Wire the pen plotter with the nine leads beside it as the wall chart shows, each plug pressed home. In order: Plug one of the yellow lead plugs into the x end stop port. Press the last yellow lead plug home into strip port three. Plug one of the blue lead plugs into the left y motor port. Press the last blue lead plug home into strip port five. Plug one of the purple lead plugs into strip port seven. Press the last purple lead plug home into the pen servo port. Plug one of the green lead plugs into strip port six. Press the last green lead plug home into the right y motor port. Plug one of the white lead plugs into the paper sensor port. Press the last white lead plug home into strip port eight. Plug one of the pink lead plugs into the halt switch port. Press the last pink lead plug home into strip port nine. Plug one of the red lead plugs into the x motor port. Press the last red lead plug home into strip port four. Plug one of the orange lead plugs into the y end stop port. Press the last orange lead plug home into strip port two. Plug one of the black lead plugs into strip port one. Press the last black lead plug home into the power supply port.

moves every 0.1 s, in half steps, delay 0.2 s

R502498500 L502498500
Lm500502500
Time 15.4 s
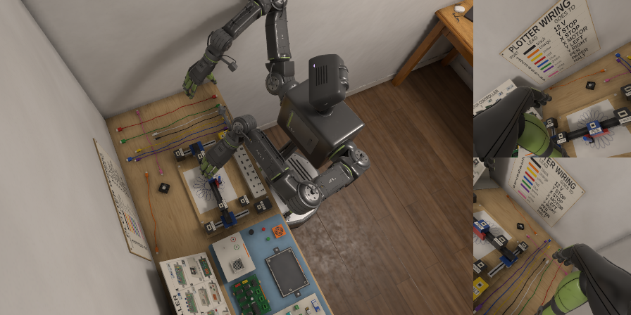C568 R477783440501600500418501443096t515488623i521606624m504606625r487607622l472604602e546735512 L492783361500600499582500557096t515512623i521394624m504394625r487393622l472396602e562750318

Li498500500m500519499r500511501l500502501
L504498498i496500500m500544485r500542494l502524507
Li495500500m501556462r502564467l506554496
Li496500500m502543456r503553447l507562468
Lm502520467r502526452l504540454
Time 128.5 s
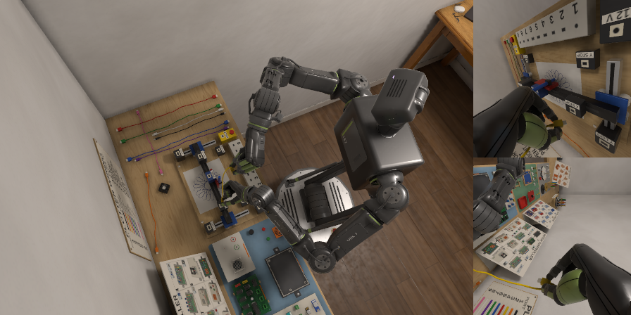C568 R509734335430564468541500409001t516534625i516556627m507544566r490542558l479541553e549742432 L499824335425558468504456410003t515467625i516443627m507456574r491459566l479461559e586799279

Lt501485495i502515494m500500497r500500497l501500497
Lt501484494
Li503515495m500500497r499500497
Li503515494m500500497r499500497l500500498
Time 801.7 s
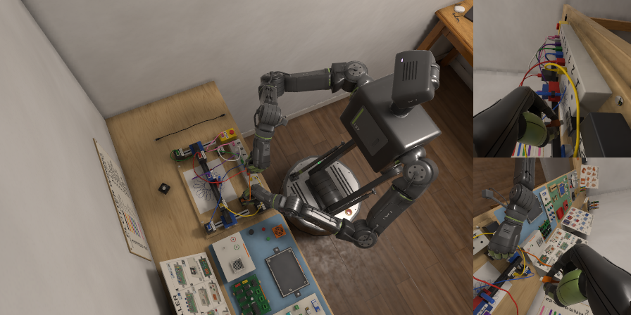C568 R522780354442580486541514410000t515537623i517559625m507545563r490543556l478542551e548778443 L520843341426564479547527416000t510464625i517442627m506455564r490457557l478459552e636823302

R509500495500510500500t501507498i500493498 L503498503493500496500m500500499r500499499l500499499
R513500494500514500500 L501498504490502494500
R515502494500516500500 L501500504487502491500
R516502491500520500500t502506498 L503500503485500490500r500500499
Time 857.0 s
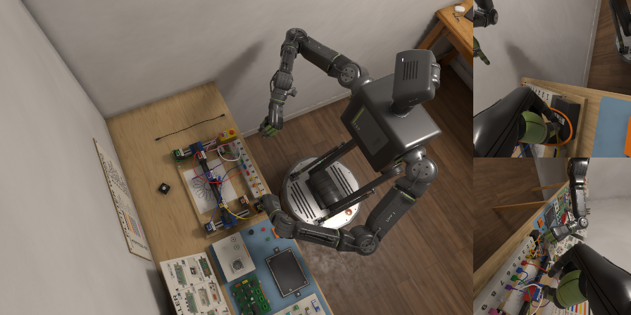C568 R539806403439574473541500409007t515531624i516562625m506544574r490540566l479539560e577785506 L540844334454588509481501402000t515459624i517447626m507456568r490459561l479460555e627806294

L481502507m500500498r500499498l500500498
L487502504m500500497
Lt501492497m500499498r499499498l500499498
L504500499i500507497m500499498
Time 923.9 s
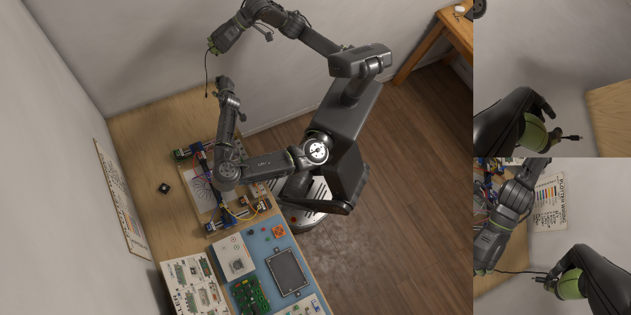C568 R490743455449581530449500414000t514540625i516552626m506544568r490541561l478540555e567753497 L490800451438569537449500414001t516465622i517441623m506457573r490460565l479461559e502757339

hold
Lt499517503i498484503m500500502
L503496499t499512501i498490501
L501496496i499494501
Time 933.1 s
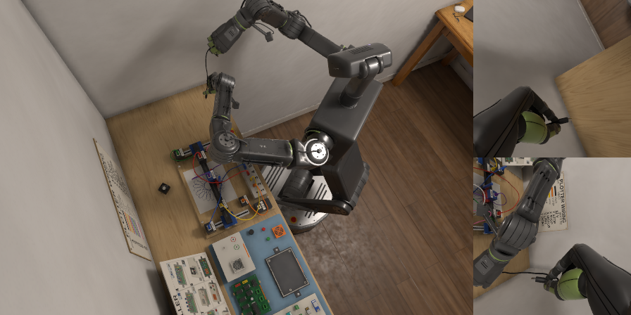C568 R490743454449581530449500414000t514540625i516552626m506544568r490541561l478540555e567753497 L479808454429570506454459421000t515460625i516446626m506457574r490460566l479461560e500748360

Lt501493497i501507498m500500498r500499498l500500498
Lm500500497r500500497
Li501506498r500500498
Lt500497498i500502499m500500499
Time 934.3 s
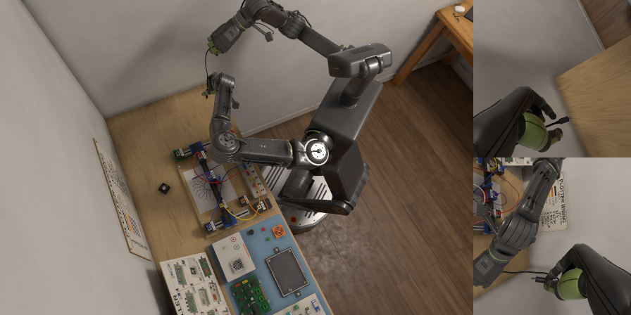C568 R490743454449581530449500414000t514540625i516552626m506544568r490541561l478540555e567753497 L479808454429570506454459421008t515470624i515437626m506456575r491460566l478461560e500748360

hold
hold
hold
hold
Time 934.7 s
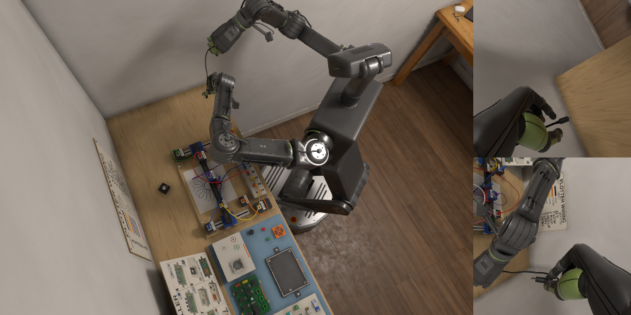C568 R490743454449581530449500414000t514540625i516552626m506544568r490541561l478540555e567753497 L479808454429570506454459421008t515470624i515437625m506456575r491460566l478461560e500748360

L504498495508500494500
L504498493516498491500
L503498492
L503498497504500499500
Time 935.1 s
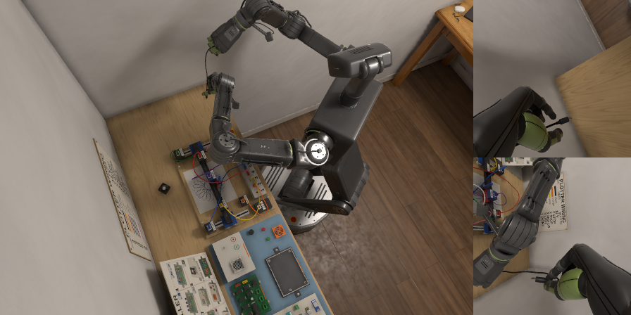C568 R490743455449581530449500414000t514540625i516552626m506544568r490541561l478540555e567753497 L479808453430571507453462420008t515470624i515437625m506456575r491460566l478461560e500749359

hold
hold
hold
hold
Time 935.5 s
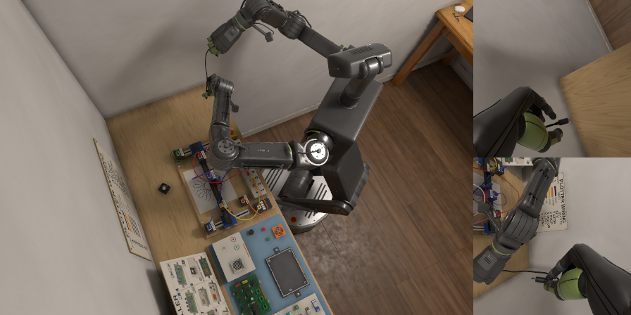C568 R490743454449581530449500414000t514540625i516552626m506544568r490541561l478540555e567753497 L479808452432572511453468418008t515470624i515437625m506456575r491460566l478461560e500751355

L501500498
L501502496
hold
hold
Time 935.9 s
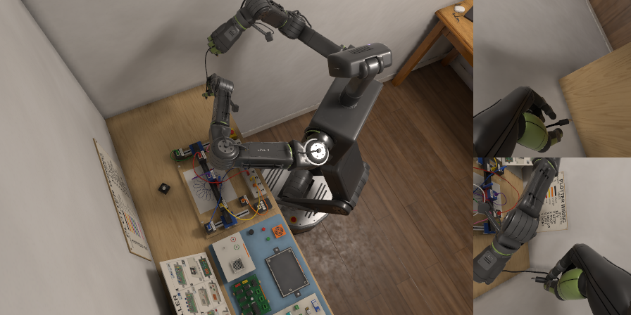C568 R490743455449581530449500414000t514540625i516552626m506544568r490541561l478540555e567753497 L479808453432572511453467418008t515470624i515437625m506456575r491460566l478461560e500751355

hold
hold
Lt500496500i500505500
hold
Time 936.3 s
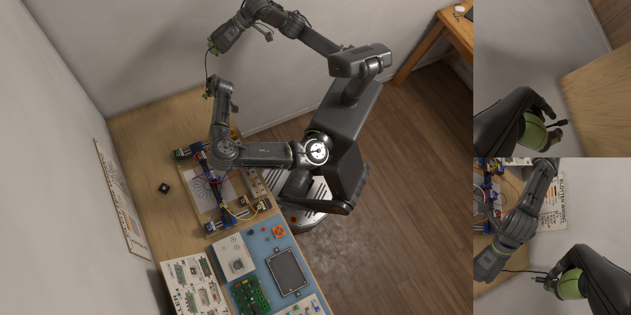C568 R490743454449581530449500414000t514540625i516552626m506544568r490541561l478540555e567753497 L479808452432572511453467418008t515470624i515437625m506456575r491460566l478461560e500751355

Lt500496500i500505500
Lt500496500i501505500
Lt500496500i501505500
Lt500496500i501505500
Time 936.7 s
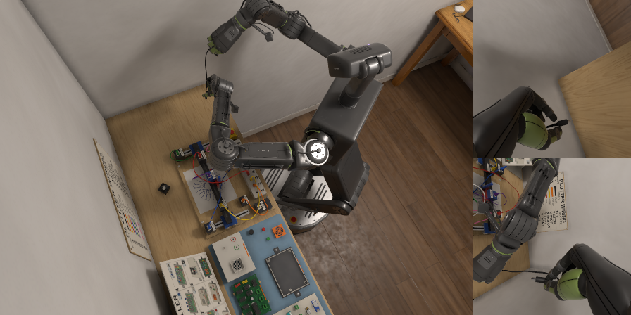C568 R490743454449581530449500414000t514540625i516552626m506544568r490541561l478540555e567753497 L479808452432572511453467418003t515467624i516441626m506456574r491460566l478461560e500751355

Lt500496500i501505500
Lt500496500i501505499
Lt500495500i500501500
Lt500497499i500504499
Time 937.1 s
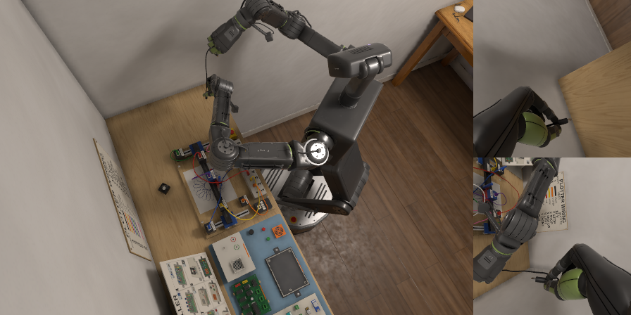C568 R490743454449581530449500414000t514540625i516552626m506544568r490541561l478540555e567753497 L479808452432572511453467418000t515463624i517446626m506456574r491460566l478461560e500751355

Lt500495498i500507498m500500498r499499498l500500498
Lt500495498m500500497r500500497l501500497
Li501507498m500500497
Lm500500497r500500497l501499498
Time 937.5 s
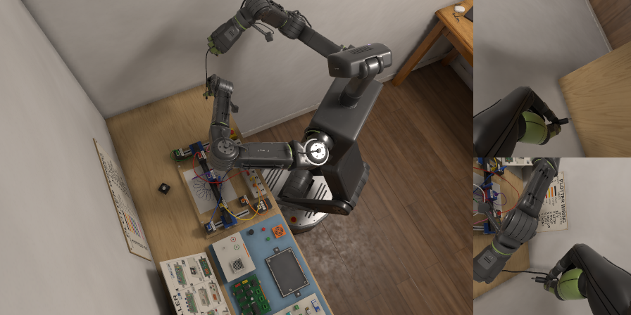C568 R490743454449581530449500414000t514540625i516552626m506544568r490541561l478540555e567753497 L479808452432572511453467418000t515461625i516448626m506456574r490460566l478461560e500751355

Lm500500497l500499498
hold
Lr500499498
L503494499504500499500m500500499
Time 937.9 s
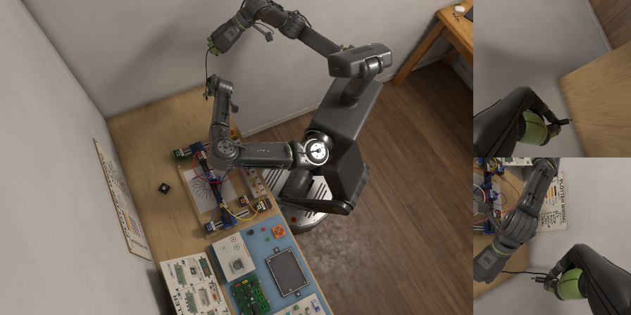C568 R490743454449581530449500414000t514540625i516552626m506544568r490541561l478540555e567753497 L479808452432572511453467418000t515461624i517449625m506456570r490460562l479460556e500751355

L506488496511502499500
L509486492518502498500
L511484493525502494500
L509484492529502491500
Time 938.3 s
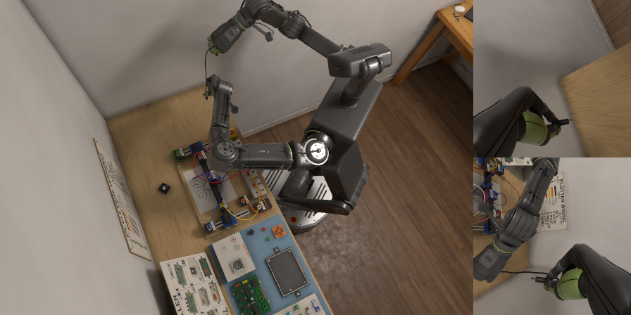C568 R490743455449581530449500414000t514540625i516552626m506544568r490541561l478540555e567753497 L479807452432572514452471417000t515461624i517449625m506456569r490459561l479460555e500752353

L507484492532502492500
L511480491531502496500
L517474489525502502500
L520468490516502508500e510500472
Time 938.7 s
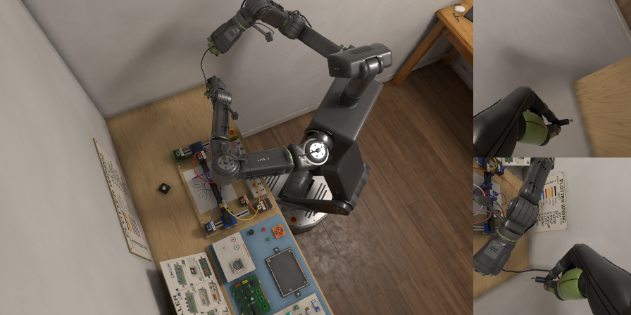C568 R490743454449581530449500414000t514540625i516552626m506544568r490541561l478540555e567753497 L481804451436571530450491414000t515461624i517449625m506456568r490459560l479460555e501757343

L520468492509502511500
L515476494505500510500
hold
L504498499
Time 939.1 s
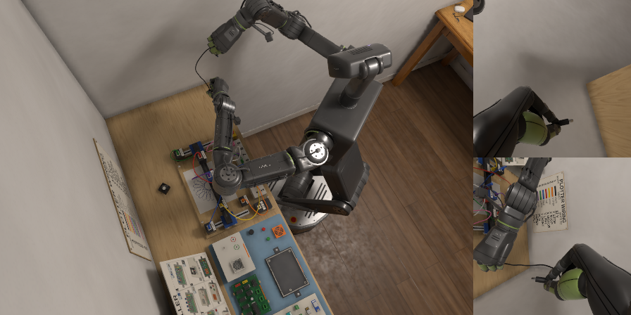C568 R490743454449581530449500414000t514540625i516552626m506544568r490541561l478540555e567754497 L484798449434563540449500414000t515461624i517450625m506456568r490459560l479460555e503758335

hold
hold
B499500502
B497500509
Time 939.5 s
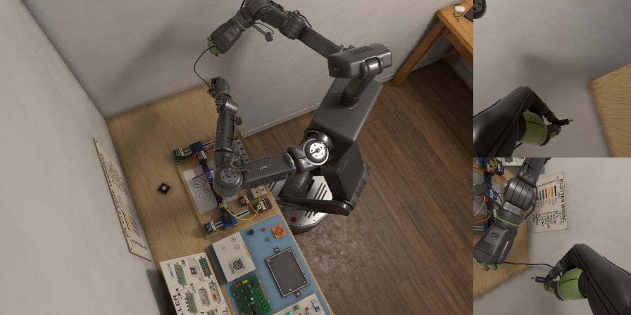C568 R490743454449581530449500414000t514540625i516552626m506544568r490541561l478540555e567753497 L484797448432562540449500414000t515461624i517450625m506456568r490459560l479460555e504758334

B494501519
B491501529
R506496496 B487501539
B484501548
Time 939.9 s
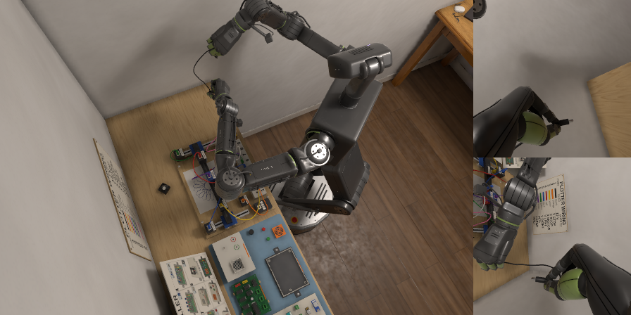C568 R490744451449581528451500413000t514540625i516552626m506544568r490541561l478540555e565753495 L484797445431562538451500413000t515461624i517450625m506456568r490459560l479460555e507758331

B481502555
B479502562
B477501569
B475501574
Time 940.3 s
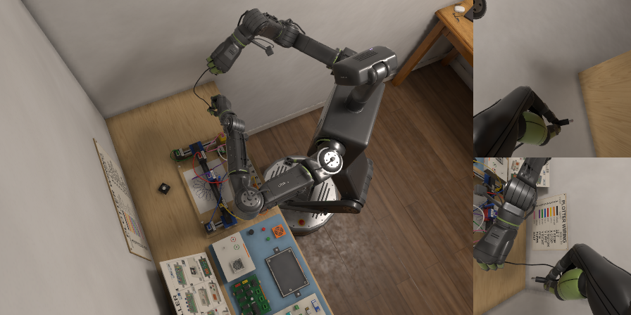C568 R490743429445581521464500407000t514540625i516552626m506544568r490541561l478540555e559753484 L485797422427562529464500407000t515461624i517450625m506456568r490459560l479460555e523758313

B474501577
B473502580
B473502582
B473501582
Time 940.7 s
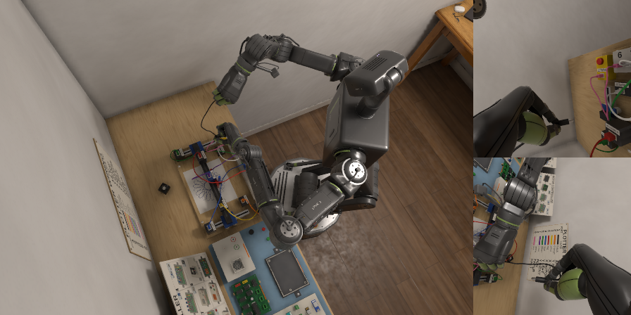C568 R497743397442581509484500401000t514540625i516552626m506544568r490541561l478540555e552753465 L493797389422562512484500401000t515461624i517450625m506456568r490459560l479460555e554758290

B473501581
B474501578
B475502574
B477501569
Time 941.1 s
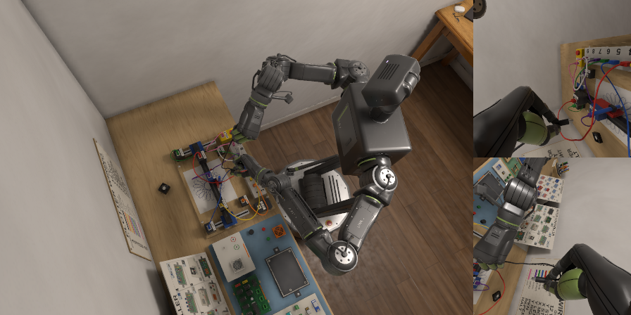C568 R512743362442581495509500400000t514540625i516552626m506544568r490541561l478540555e549753442 L511797354422562493509500400000t515461624i517450625m506456568r490459560l479460555e593758273

B479501563
B481501556
B484502549
B487501540
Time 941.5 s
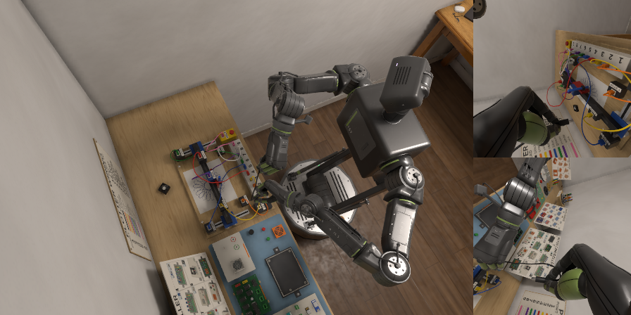C568 R532743337444581483529500404000t514540625i516552626m506544568r490541561l478540555e551753422 L532797328425562477529500404000t515461624i517450625m506456568r490459560l479460555e629758266

B490501530
B493501520
B497501511
hold
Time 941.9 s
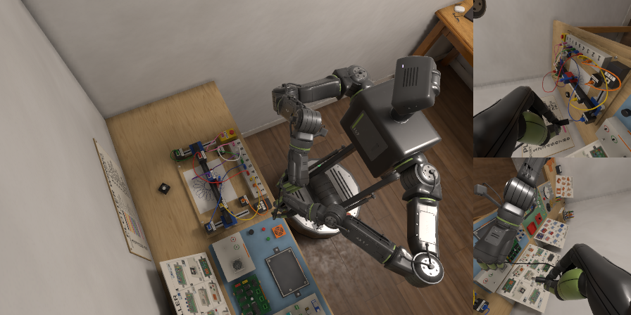C568 R546743323446581476541500409000t514540625i516552626m506544568r490541561l478540555e555753411 L547797315428562468541500409000t515461624i517450625m506456568r490459560l479460555e651758266

hold
hold
hold
hold
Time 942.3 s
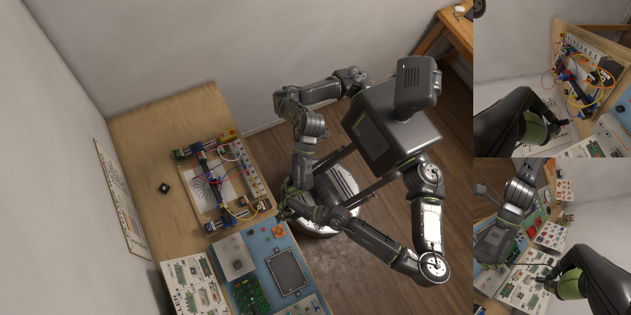C568 R547743321447581475543500410000t514540625i516552626m506544568r490541561l478540555e555754409 L549797313429562466543500410000t515461624i517450625m506456568r490459560l479460555e654758266

R502504522 L497504519501502498500
R494512541 L487512537501504496500
R486520557 L477522552502506493500
R483526567 L473526561504508493500
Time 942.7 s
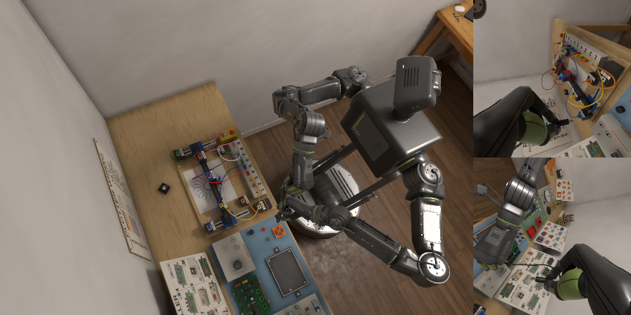C568 R548744323447581475543500410000t514540625i516552626m506544568r490541561l478540555e554754410 L549798314429562467542500409000t515461624i517450625m506456568r490459560l479460555e653758266

R481534577 L471536570504508491500
R480544582 L469544577504510491500
R480556586 L467556579504510491500
R479566584 L467566577506510492500
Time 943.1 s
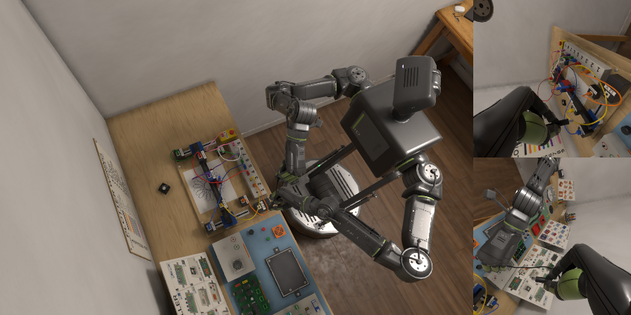C568 R544750336447581474543500410000t514540625i516552626m506544568r490541561l478540555e550762421 L543804327431567472538500407000t515461624i517450625m506456568r490459560l479460555e641760270

R483568575t501507498i501493498 L473572569513508494500e443546534
R487568561t501508497i501492497m500500499r500500499l500500499 L480570555518506499500
R496562547t501509497m500500498r500501498l500501499 L488564539519504501500
R501556533t501507498i501494498 L492556525518502504500l500500499
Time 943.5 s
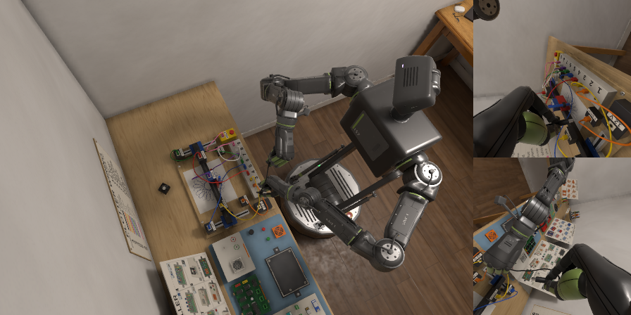C568 R539763353447581474543499410000t514540625i516552626m506544568r490541561l478540555e547776438 L536818343434573481531503405000t515461624i517450625m506456568r490459560l479460555e627768277

R506546523t501509498i501494498m500501500r499500500 L496548518511500503500
R507536517m500500501 L497538513505500503500
R505518509l501499501 L500520506502502501500
R503504503r500500501
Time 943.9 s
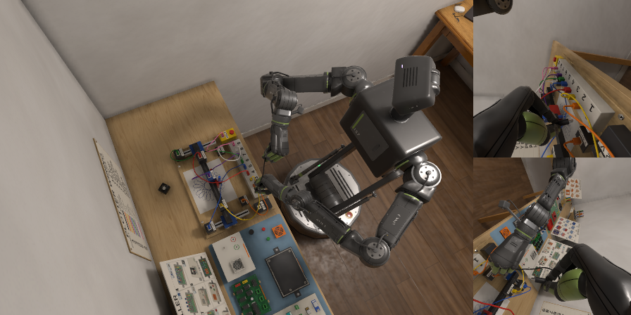C568 R539776362447581474543499410000t514539625i517551625m506544567r490542559l478541554e549786449 L533831350433574490530515406000t515461624i517450625m506456568r490459560l478460555e624781280

hold
hold
hold
hold
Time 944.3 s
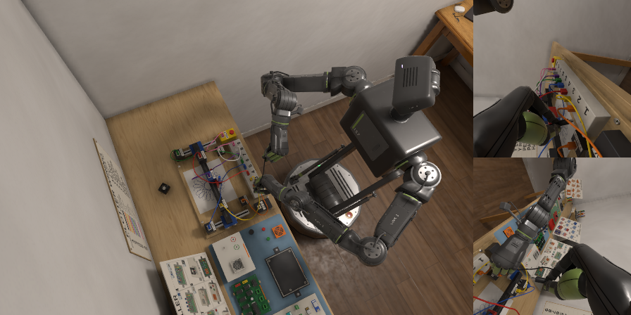C568 R539779363447581474543499410000t514539626i517551625m506544568r490541561l479540555e550788451 L533834351432573492529516405000t515461624i517450625m506456568r490459560l478460554e624783281

R504498499 L502498499
R503498497 L503498497
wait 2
L502498501
hold
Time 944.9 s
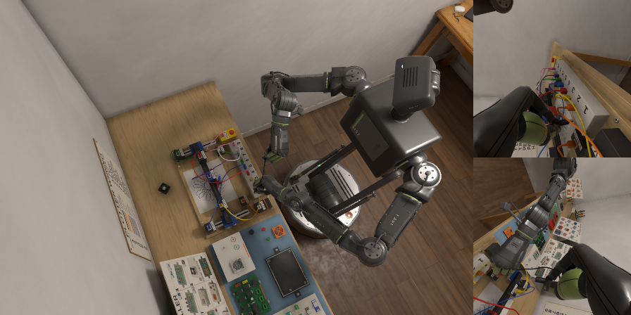C568 R539779362447581474543499410000t514539626i517551625m506544568r490541561l479540555e549788450 L533834350432573492529516405000t515461624i517450625m506456568r490459560l478460554e624783281

R504500501 L502500501
R504504501 L502504501
R502510501 L502508501
R502512501 L502512501
R502512501 L502512501
R502510501 L502510501
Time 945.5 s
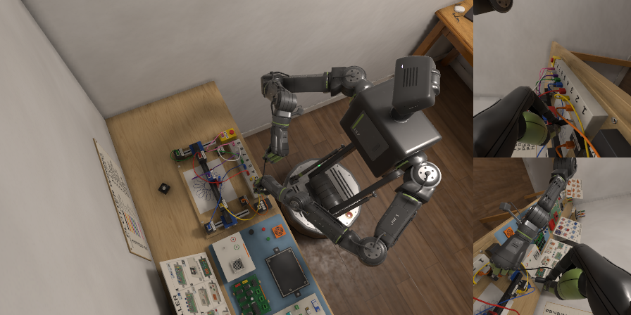C568 R539780362447581474543499410000t514539626i517551625m506544568r490541561l479540555e550789451 L533835350433573492529516405000t515461624i517450625m506456568r490459560l478460554e624784281

L502506501
R502500499
hold
hold
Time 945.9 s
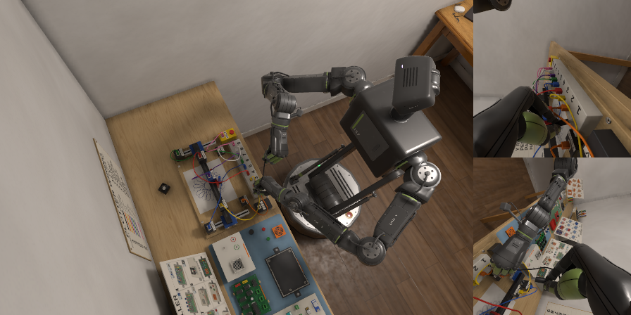C568 R539782363447581474543499410000t514539626i517551625m506544568r490541561l479540555e550790452 L533838350433573492529516405000t515461624i517450625m506456568r490459560l478460554e624786282

hold
L501498502
L499500502
hold
L502502501
L502504501
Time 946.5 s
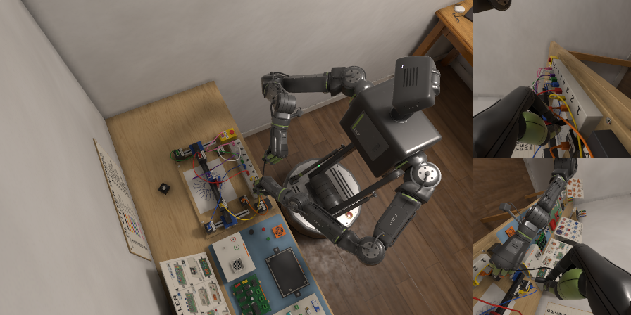C568 R539782363447581474543499410000t514539626i517551625m506544568r490541561l479540555e550790452 L532838350432573492529516405000t514462625i517450625m506456568r490459560l478460554e624786282

L502504501
hold
hold
L502498499
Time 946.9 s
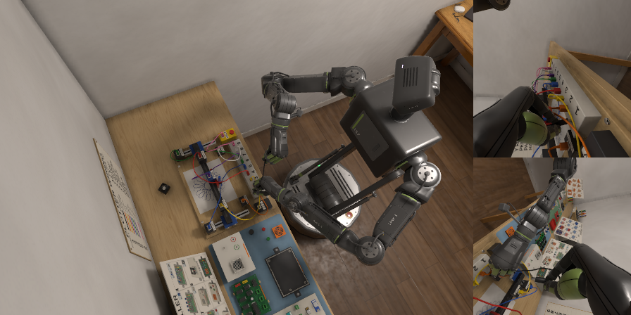C568 R539782363447581474543499410000t514539626i517551625m506544568r490541561l479540555e550790452 L532839351432573492529516405000t514462625i517450625m506456568r490459560l478460554e624787282

L502496499t501493498i501506498
L500496500t501492498m500500499
L499496498t501494498i501505498
hold
